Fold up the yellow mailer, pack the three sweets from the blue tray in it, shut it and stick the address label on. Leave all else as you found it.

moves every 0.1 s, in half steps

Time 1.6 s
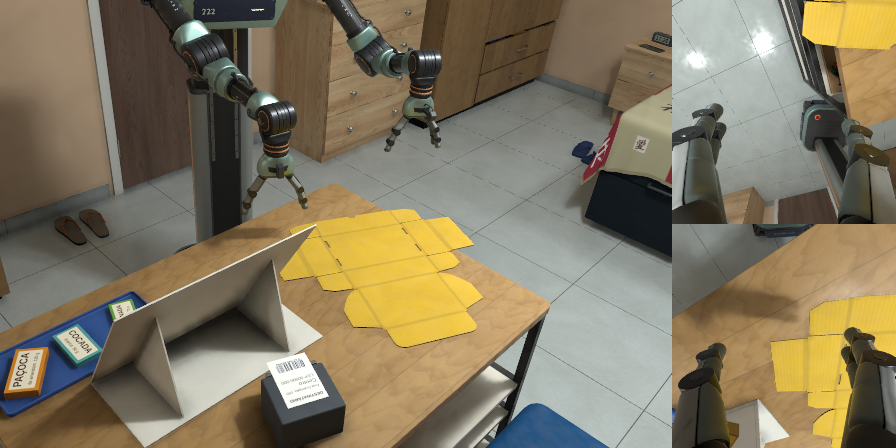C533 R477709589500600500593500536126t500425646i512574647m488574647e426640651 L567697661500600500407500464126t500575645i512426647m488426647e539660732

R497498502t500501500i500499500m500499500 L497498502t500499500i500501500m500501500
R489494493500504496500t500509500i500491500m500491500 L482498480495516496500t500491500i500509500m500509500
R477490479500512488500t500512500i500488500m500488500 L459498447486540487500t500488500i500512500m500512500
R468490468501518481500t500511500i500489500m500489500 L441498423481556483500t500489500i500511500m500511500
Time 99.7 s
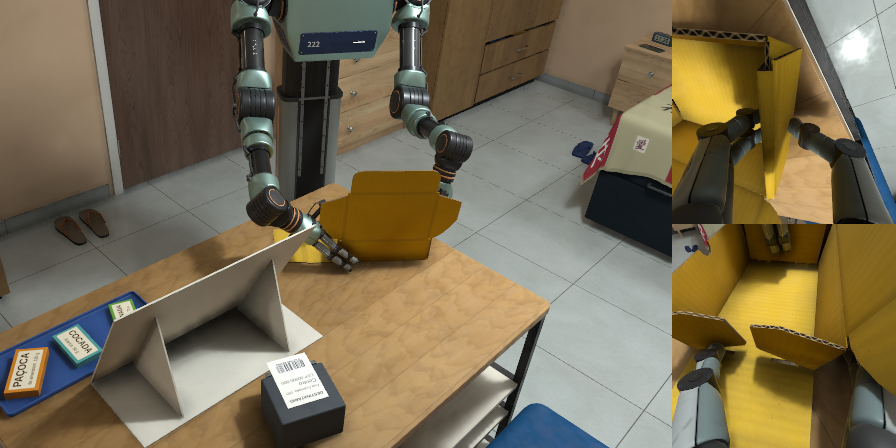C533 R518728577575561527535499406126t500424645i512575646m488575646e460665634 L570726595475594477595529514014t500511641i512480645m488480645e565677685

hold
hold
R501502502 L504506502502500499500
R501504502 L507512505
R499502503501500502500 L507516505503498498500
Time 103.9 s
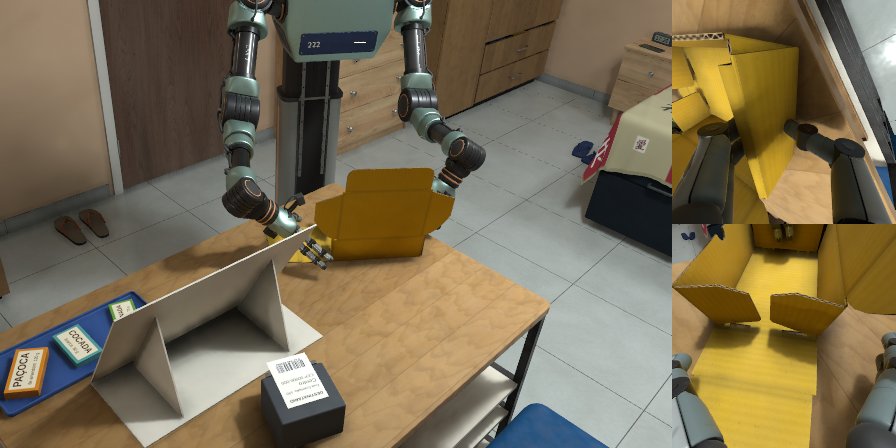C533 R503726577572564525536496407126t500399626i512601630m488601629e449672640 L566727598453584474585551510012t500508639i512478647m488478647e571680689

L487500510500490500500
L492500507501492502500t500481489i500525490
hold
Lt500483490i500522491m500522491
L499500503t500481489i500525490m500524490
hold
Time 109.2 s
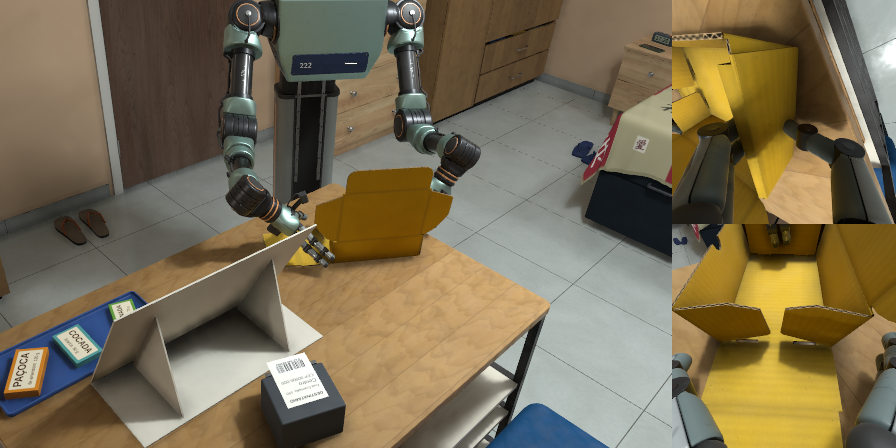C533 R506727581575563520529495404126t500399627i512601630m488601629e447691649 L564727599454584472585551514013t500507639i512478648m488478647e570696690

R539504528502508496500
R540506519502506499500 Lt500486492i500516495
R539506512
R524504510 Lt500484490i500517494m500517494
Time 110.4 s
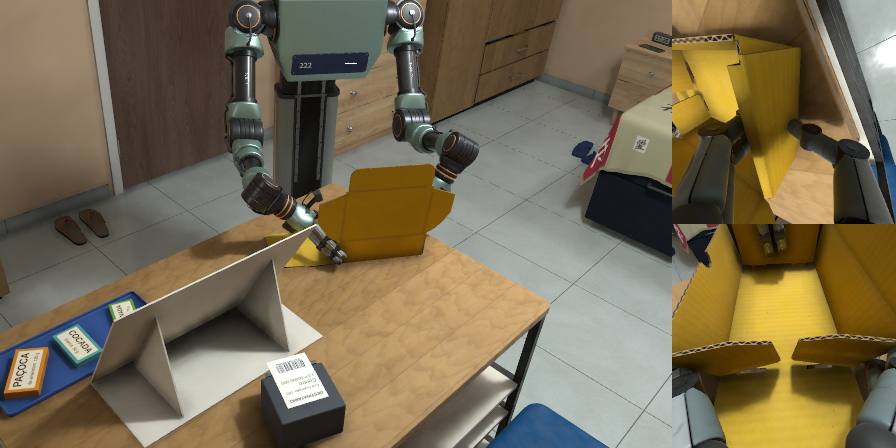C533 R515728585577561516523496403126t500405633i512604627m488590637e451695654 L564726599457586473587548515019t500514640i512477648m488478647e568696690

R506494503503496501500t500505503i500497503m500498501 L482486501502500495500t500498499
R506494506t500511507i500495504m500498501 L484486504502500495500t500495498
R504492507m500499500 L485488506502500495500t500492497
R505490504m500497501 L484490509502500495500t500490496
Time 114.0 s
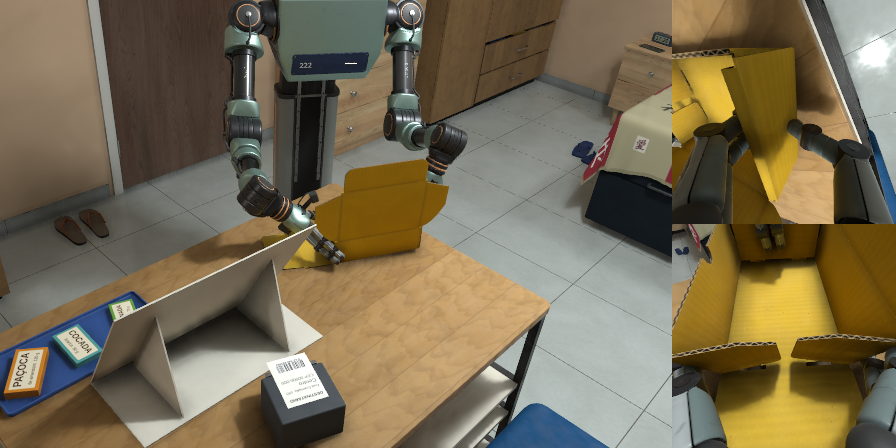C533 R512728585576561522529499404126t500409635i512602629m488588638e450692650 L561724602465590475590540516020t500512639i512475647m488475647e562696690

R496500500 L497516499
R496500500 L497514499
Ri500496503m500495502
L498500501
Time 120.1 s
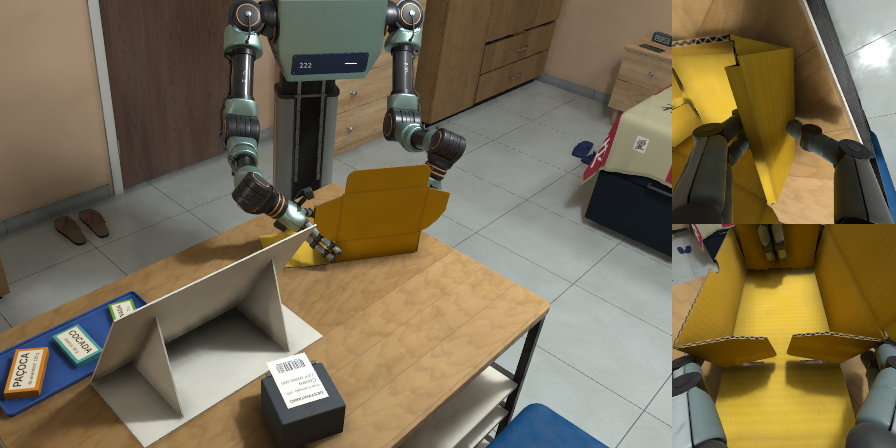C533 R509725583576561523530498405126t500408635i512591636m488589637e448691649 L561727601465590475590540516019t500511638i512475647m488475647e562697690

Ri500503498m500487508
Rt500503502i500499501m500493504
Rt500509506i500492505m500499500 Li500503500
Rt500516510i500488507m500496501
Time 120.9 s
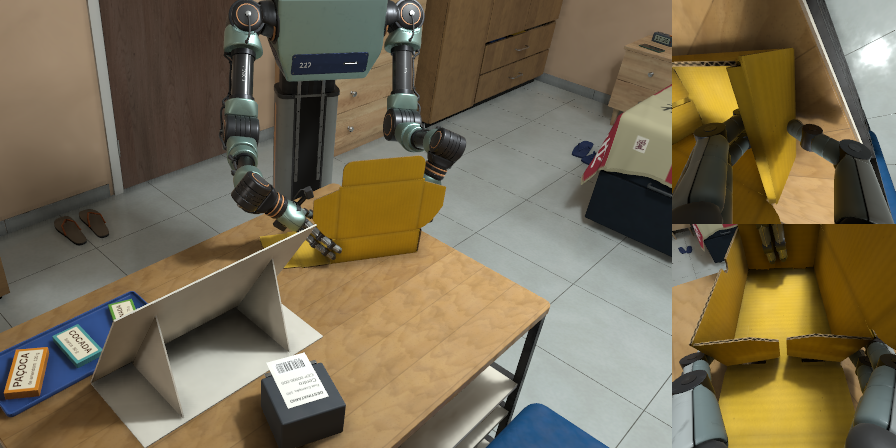C533 R509725584576561523531498405126t500417640i512583640m488580642e448691648 L561727602465590475590540516019t500512638i512475647m488475647e562697690

Rt500512505m500489504
Rm500488505 Li500501500
hold
Ri500497502m500488505 Lt500496499i500501499
Rt500512506m500487505
hold
L498500501
Rt500514506i500496502m500486505
hold
Rm500485506
L497498502t500508505m500505499
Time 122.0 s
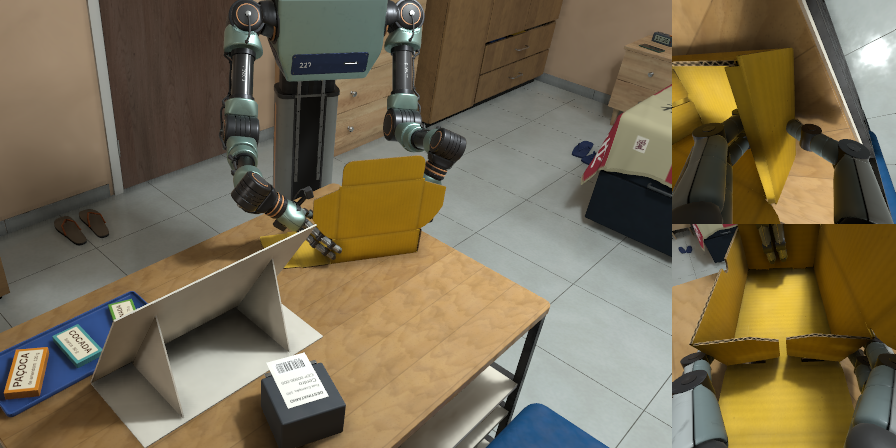C533 R509725583576561523531498405126t500417640i512583641m488579643e448691648 L561727602465590475590540516019t500511639i512475647m488475647e562697690

L488490511502494495500t500512507m500506500
Ri500497501m500484506 L480482521503488489500
L485486518502490492500t500502502i500503499m500501499
L497496511t500487496i500509498m500505498
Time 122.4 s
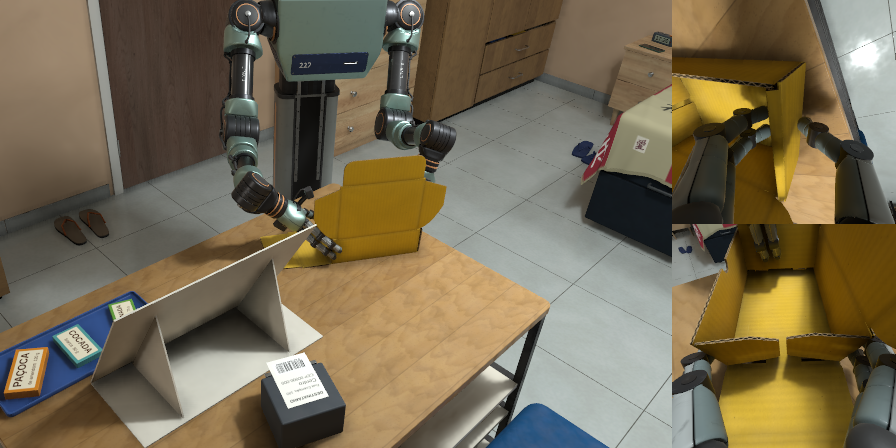C533 R509725583576561523531498405126t500417640i512583640m488579643e449691648 L559724604471592474591535522028t500523646i512477646m488479647e556698692

Ri500498501m500482506 L505502504499500503500t500476490i500515495m500510496
L506502503498502505500t500475489i500516495m500513496
Lt500478490i500514495m500513496
Li500510497m500510497
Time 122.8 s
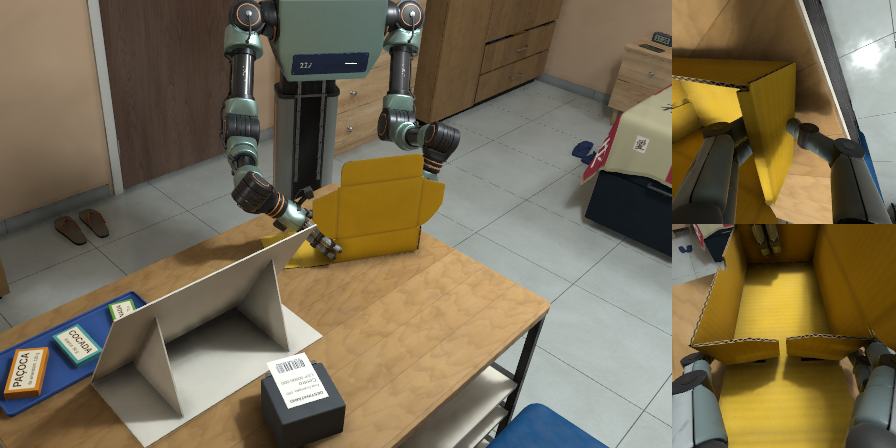C533 R509725583575561523531498405126t500417640i512583640m488579643e448691648 L560725605469592474591536521005t500510641i512488643m488488644e558698693

Lt500484493i500509498m500508498
Lt500484492
Rt500511505i500499501m500485505 Lt500481490i500511497m500510497
R504500502t500504502m500494502 L496504500t500475485i500516494m500515494
R504498502t500499500i500501500m500501500 L496508500t500474484i500516493m500516493
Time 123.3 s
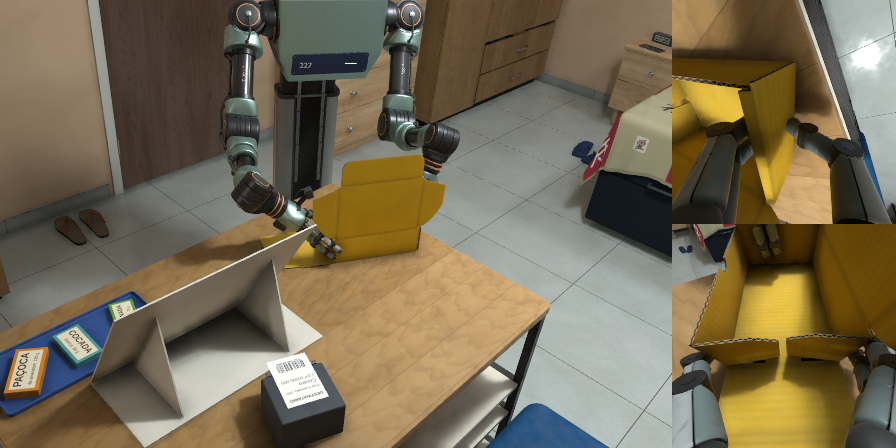C533 R509725583576561523531498405126t500416640i512583640m488579643e448691648 L560726605469591474591537521004t500510642i512488645m488489645e558698693

R501496502t500498499i500502499m500502499 L497510502t500473483i500518492m500517492
R498496501t500497498i500503497m500503498 L497510502m500518492
R474492494t500497497i500504497m500504497 L499508503
R448488486t500488490i500515491m500517489 Li500519491
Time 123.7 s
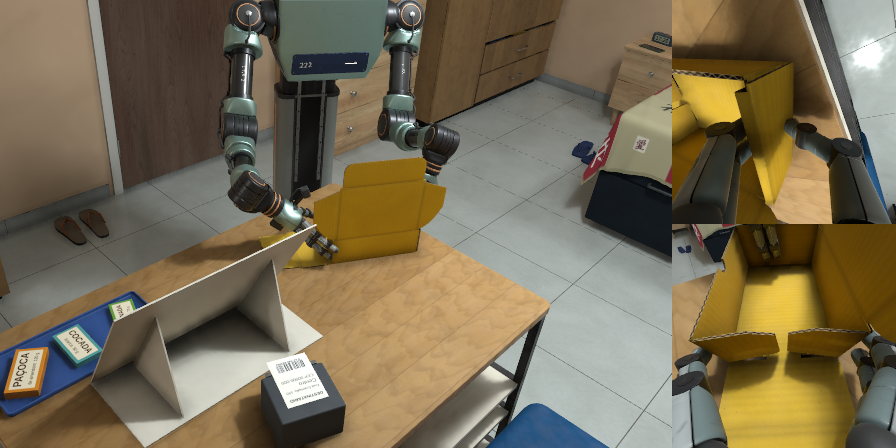C533 R507724583576561522530498405126t500413638i512586638m488582641e447690648 L560727605469591473590537521003t500508641i512488645m488488645e558699693

R454490487i500513493
R481496495i500508495m500512492
Ri500501499m500504497
hold
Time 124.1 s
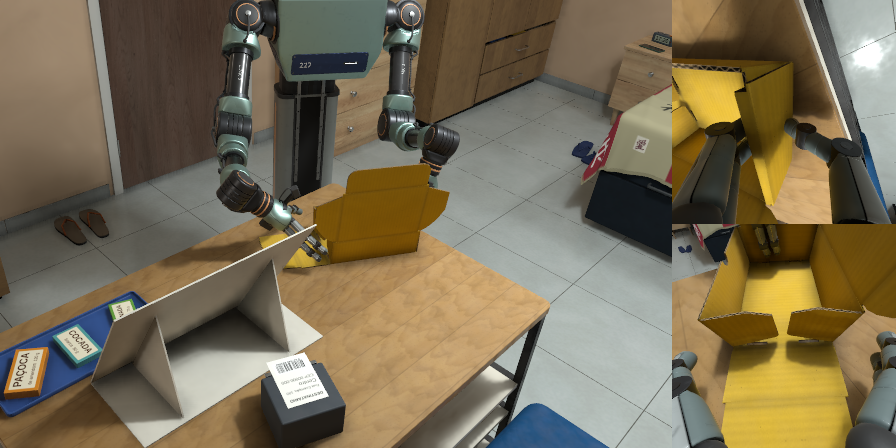C533 R501723581576561522530497405126t500402629i512598632m488597632e444689647 L560727605469591473590537521003t500508641i512487645m488488645e558699693

R499498503t500502502i500497502m500497502
R486494499t500510509i500489507m500488508
R470488496t500511509i500488508m500488508
R463486496t500512509i500489507m500490507
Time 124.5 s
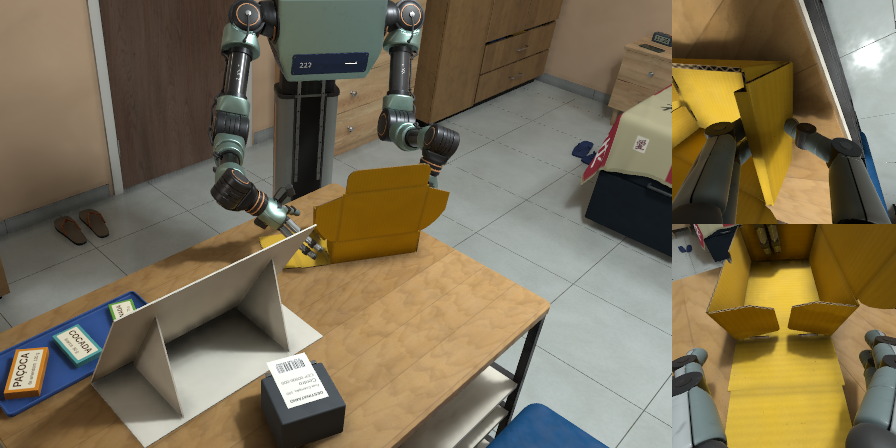C533 R497721580576561522530497405126t500411637i512588638m488588638e441689646 L560727605469591473590537521003t500508641i512487645m488488645e558699693

R462486498497498499500t500513509i500489507m500489507
R463482500492496498500t500512508i500487508m500486508
R467478503486492496500t500512505i500488506m500486506
R473474509480488493500t500511502i500487503m500487503
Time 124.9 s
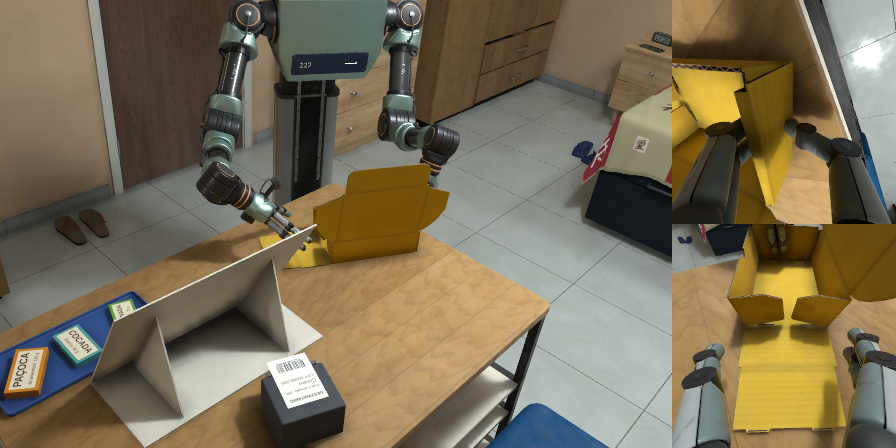C533 R490718580576562521533491406126t500423645i512577645m488575646e436688647 L560727605469591473590537521003t500508641i512487645m488488645e558699693

R483472514474486491500t500508501i500488501m500489501
R489472518471484489500t500503500i500487500m500488500
R494472517469482490500i500488500m500488500
R498474517468482488500t500504500i500488500m500489500
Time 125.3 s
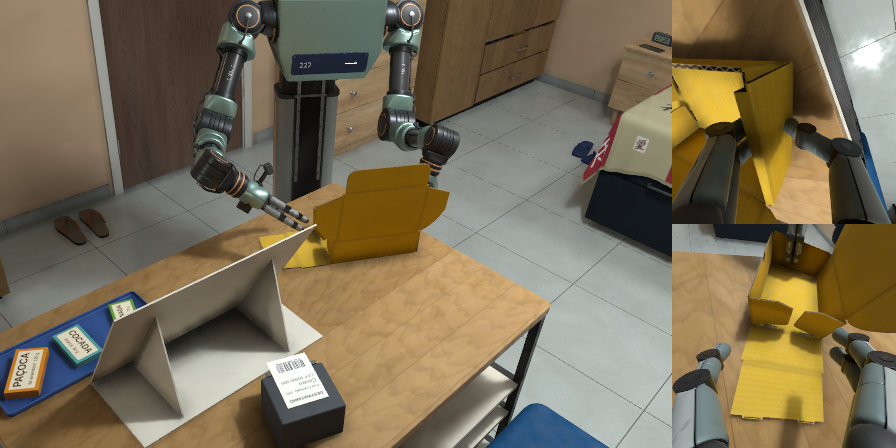C533 R487713583578560517542470414113t500431646i512560646m488560647e430691651 L560727605469591473590537521003t500508641i512487645m488488645e558699693

R503474517468482488500t500510500i500488500m500488500
R508474514468482488500t500511500i500488500m500488500
R512476514468482488500t500510500i500488500m500488500 Lt500474483i500520492m500519492
R516478512469482490500t500509500i500488500m500488500
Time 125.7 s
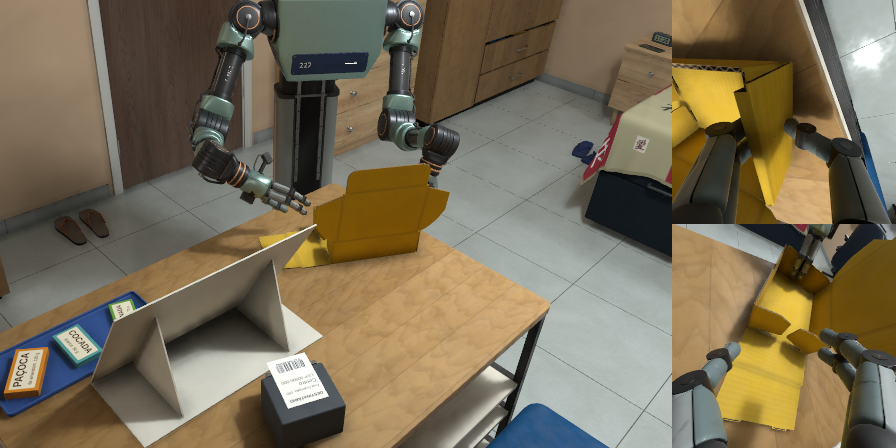C533 R489707586581557513550444433085t500443646i512545646m488545647e427693654 L560727605469591473590537521003t500507641i512487645m488488645e558699693

R519478510469482490500t500509500i500488500m500488500
R526476509468482488500t500510500i500488500m500488500
R527478508468482488500t500510500i500488500m500488500
R529480507469482490500t500510500i500488500m500488500
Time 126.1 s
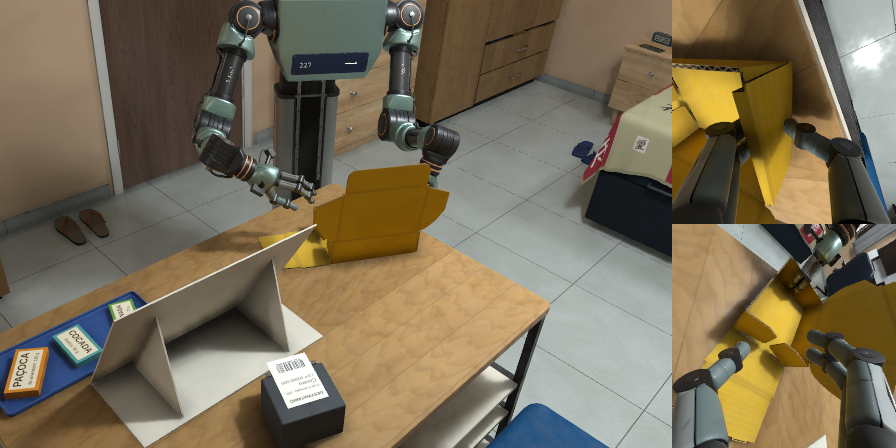C533 R494702587584553511552427456060t500454646i512531647m488531647e428694655 L560727605469591473590537521003t500507641i512487645m488487646e558699693

R532480507469482490500t500510500i500488500m500488500
R538480506469484490500t500511500i500489500m500489500
R542484506471484489500t500512500i500495500m500494500
R556488505474486491500t500512500i500496500m500496500
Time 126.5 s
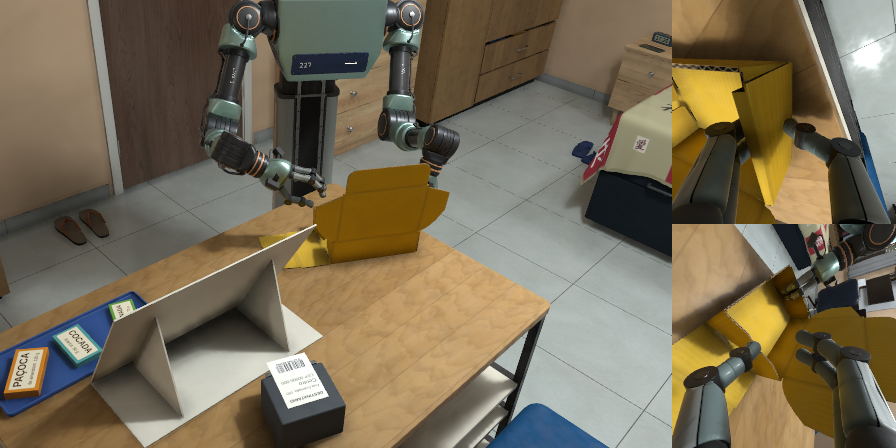C533 R503699588586549510550416481036t500467646i512520647m488520647e433696655 L560727605469591473590537521003t500507641i512487645m488487646e558699693

R569490505477488492500t500513500
R576494505481490495500t500505499m500497499
R579500506485492494500t500512496i500489497m500490497
R578502504488492495500t500505500i500499500m500499500
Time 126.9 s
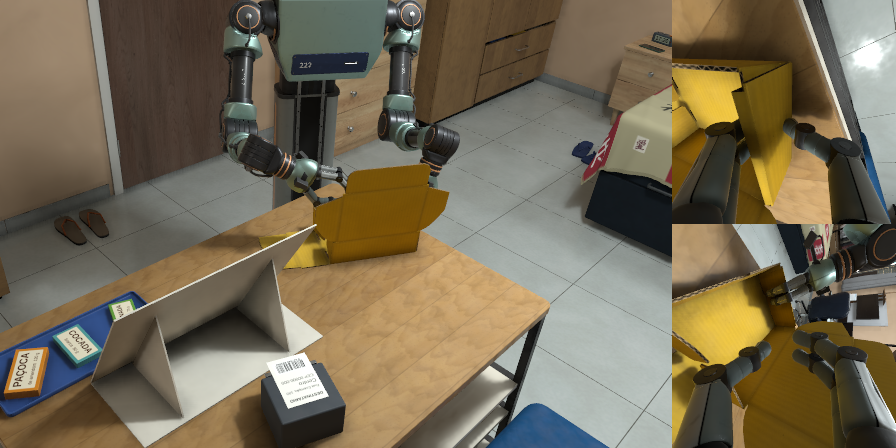C533 R520699589588547510547412495018t500479644i512515646m488514645e446697656 L560727605469591473590537521003t500507641i512487646m488487646e558699693

R575502503488494495500t500510497i500494498m500494498
R576502505489496497500t500499501i500504501m500505501
R576504508490496499500t500499501m500504501
R573504507495496498500
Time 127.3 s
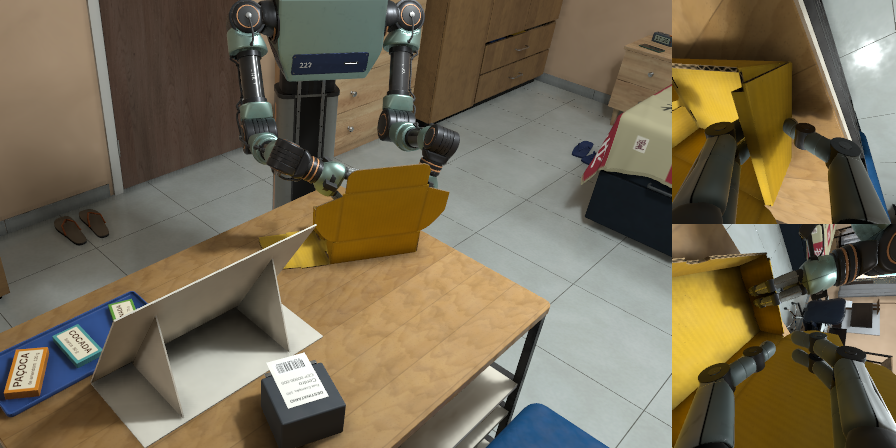C533 R534699589588546510546411503017t500482644i512516646m488516646e460696656 L560727605469591473590537521003t500507641i512487646m488487646e558699693

R568506507496498498500
R567508508
R564506507
R564506507
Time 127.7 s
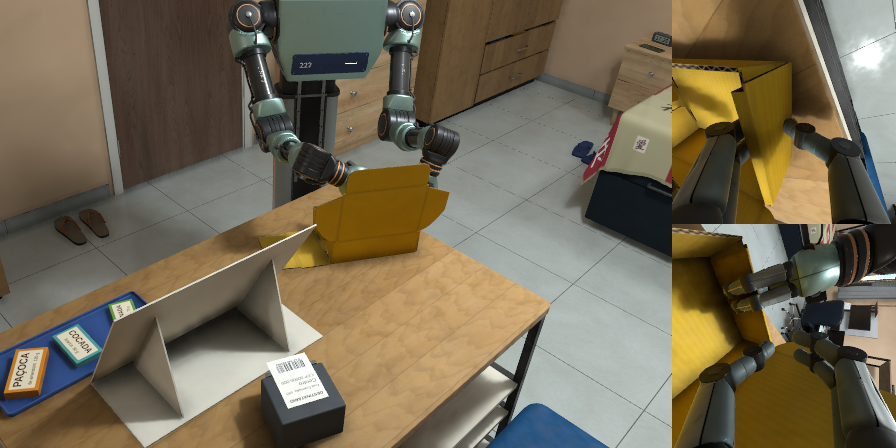C533 R549701590589545510545411505020t500481645i512517646m488518647e471693657 L560727605469591473590537521003t500506641i512486646m488487646e558699693

R565508509
R565508509
R562506508
R538504506
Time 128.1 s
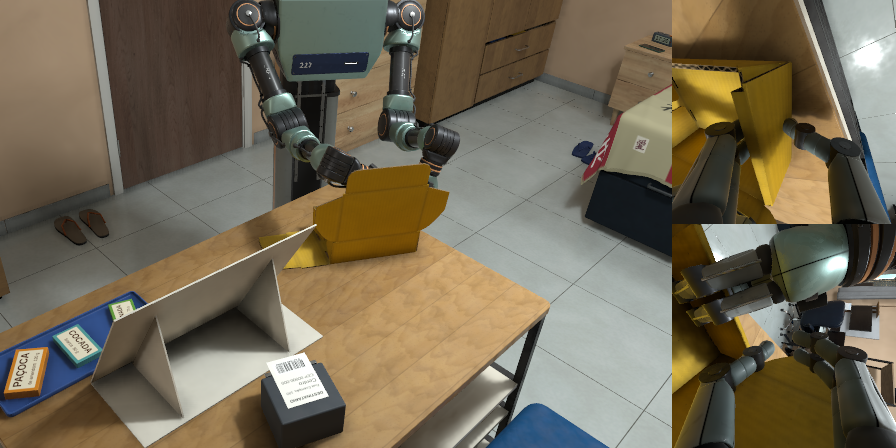C533 R565703592589545510545411505020t500481645i512517646m488518647e480689658 L560727605469591473590537521003t500506641i512486646m488487646e558699693

hold
L497506502500500500500
hold
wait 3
R497500499
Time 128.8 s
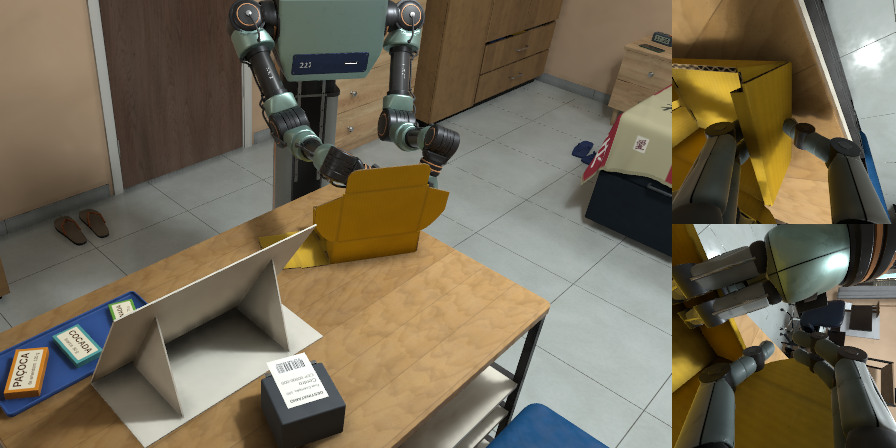C533 R565703592589545510545411505020t500481645i512517646m488518647e481689658 L560727605469591473590537521002t500506641i512486646m488487646e558699693

hold
R497498499
hold
hold
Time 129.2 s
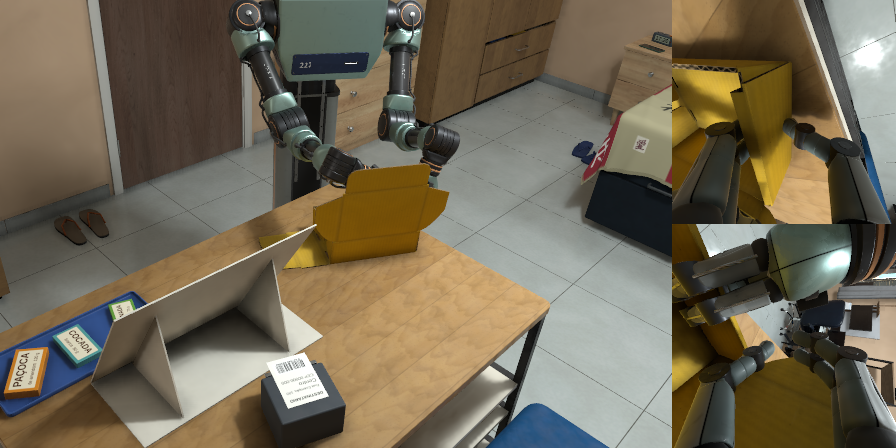C533 R565703592589545510545411505020t500481645i512517646m488518647e480689658 L560727605469591473590537521002t500506641i512486646m488487646e558699693

R497514502
R495528503500498500500
R495528503
R496520500
